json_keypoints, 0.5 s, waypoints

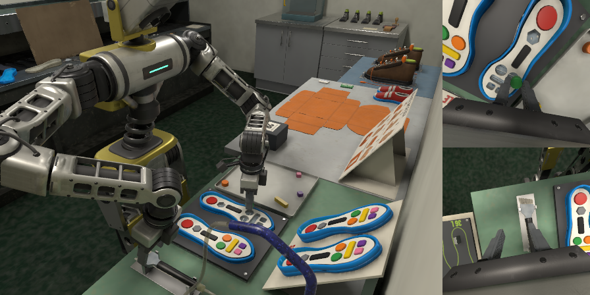R 326 -306 926, -29 -3 -96, -8 100 0, 50. L 395 35 859, 0 1 -100, -38 92 1, 24. Base. Camera 756 -665 1512, -47 72 -51, 84 55 -1
{"right": {"points": [361.5, -302.5, 1040.6, 329.0, -340.8, 926.1, 323.4, -271.0, 925.8]}, "left": {"points": [395.9, 33.9, 979.3, 387.0, 55.8, 859.5, 403.9, 14.8, 859.0]}, "base": [0.0, 0.0, 0.000]}

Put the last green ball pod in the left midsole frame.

{"right": {"points": [362.0, -301.6, 1040.2, 329.3, -339.9, 925.8, 323.7, -270.1, 925.5]}, "left": {"points": [399.6, 27.8, 971.3, 392.5, 46.4, 851.4, 407.1, 10.8, 851.2]}}
